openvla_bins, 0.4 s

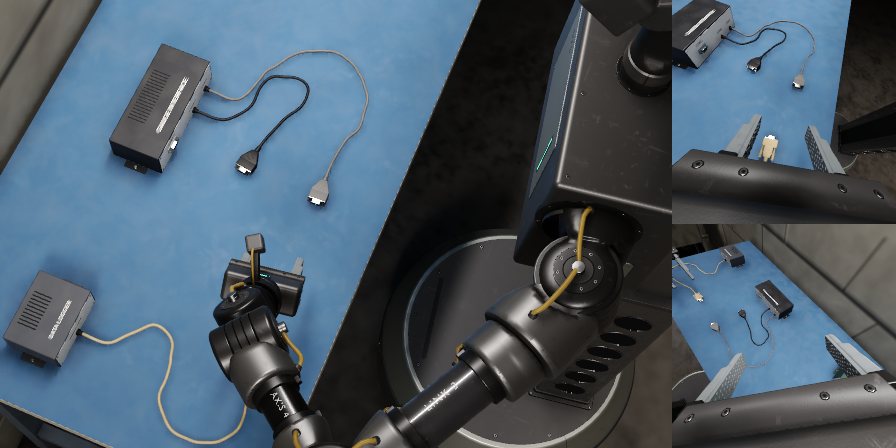R 49 -472 1670, -71 47 52, -56 -83 -2, 110. L -93 56 1696, 13 -37 92, 97 24 -4, 62. Base. Camera 1714, 4 -37 -93

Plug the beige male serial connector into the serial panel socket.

128 128 128 128 128 128 255 113 158 159 128 136 138 144 128 128 128
